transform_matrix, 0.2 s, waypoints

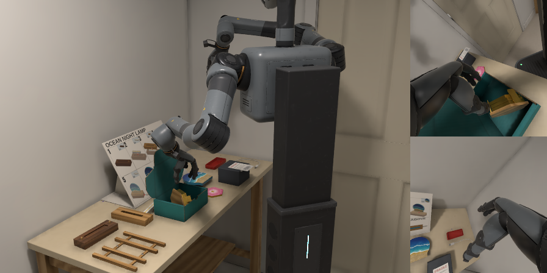R 532 100 492, 0 0 -100, 100 0 0, 96, tips 17 -13 122, 29 106 123, 6 107 125, -13 40 67. L 215 333 142, 12 6 -99, -40 92 1, 59, tips 17 -8 124, 27 -86 125, 6 -82 125, -13 -40 67. Base. Camera -1236 675 762, 92 -27 -29, -29 -96 -2
right matrix: 0.000 1.000 -0.001 0.532 1.000 0.000 0.000 0.100 0.000 -0.001 -1.000 0.492; gripper: 0.096; thumb: 0.017 -0.013 0.122; index: 0.029 0.106 0.123; middle: 0.006 0.107 0.125; ring: -0.013 0.040 0.067
left matrix: -0.910 -0.395 0.123 0.215 -0.390 0.919 0.061 0.333 -0.137 0.007 -0.991 0.142; gripper: 0.059; thumb: 0.017 -0.008 0.124; index: 0.027 -0.086 0.125; middle: 0.006 -0.082 0.125; ring: -0.013 -0.040 0.067
base: 0.000 0.000 0.000

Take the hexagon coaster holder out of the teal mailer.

right matrix: 0.000 1.000 0.000 0.532 1.000 0.000 0.000 0.100 0.000 0.000 -1.000 0.491; ring: -0.013 0.040 0.068
left matrix: -0.915 -0.384 0.123 0.193 -0.379 0.923 0.063 0.348 -0.138 0.011 -0.990 0.137; gripper: 0.053; thumb: 0.017 -0.011 0.124; index: 0.027 -0.082 0.125; middle: 0.006 -0.081 0.125; ring: -0.013 -0.040 0.066
